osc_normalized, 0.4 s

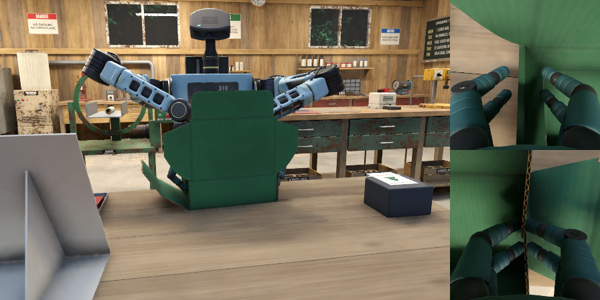R 485 -132 36, 23 2 -97, 9 -100 0, 0, tips 18 -9 130, 19 6 123, -19 9 124, -19 -7 125. L 506 109 55, 70 5 -71, 8 -100 1, 40, tips 18 28 131, 19 -28 131, -19 -27 131, -19 30 132. Base. Camera 1435 -177 334, -97 16 -20, 17 99 -1

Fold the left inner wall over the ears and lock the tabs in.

[0.000, 0.000, 0.000, 0.000, 0.000, 0.000, 1.00, 0.000, 0.000, 0.000, 0.000, 0.000, 0.000, 0.000, 0.000, 0.000, 0.000, 0.000, 0.000, -0.006, 0.012, -0.005, 0.000, 0.000, 0.000, 0.28, 0.000, 0.000, 0.000, 0.000, 0.000, 0.000, 0.000, 0.000, 0.000, 0.000, -0.006, -0.005, 0.000, 0.000, 0.000]
